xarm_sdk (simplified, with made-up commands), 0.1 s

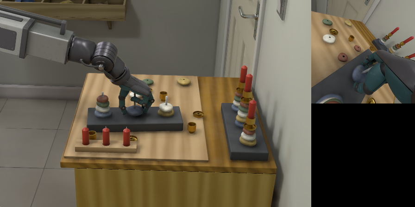R 696 -52 863, -5 2 -100, 96 26 -4, 51, tips 16 13 122, 24 80 123, 6 78 123, -8 29 64, -17 31 56. Base. Camera 572 -1483 1667, 12 87 -48, 99 -12 3
arm.set_servo_cartesian([696.2, -51.7, 862.8, -177.8, -1.9, 105.3])
arm.set_gripper_position(469)
arm.move_thumb(15.7, 12.7, 122.4)
arm.move_index(24.2, 80.1, 123.0)
arm.move_middle(6.3, 78.0, 123.3)
arm.move_ring(-8.2, 28.9, 64.2)
arm.move_little(-17.5, 31.2, 56.2)
base.move(0.0, 0.0, 0.0)

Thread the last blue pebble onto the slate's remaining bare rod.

arm.set_servo_cartesian([695.9, -51.2, 872.8, -177.9, -1.9, 105.3])
arm.set_gripper_position(472)
arm.move_thumb(15.8, 13.1, 122.1)
arm.move_index(24.0, 80.2, 123.0)
arm.move_middle(6.3, 78.1, 123.1)
arm.move_ring(-8.2, 28.9, 63.2)
arm.move_little(-18.2, 31.2, 56.5)
base.move(-0.1, 0.1, 0.0)
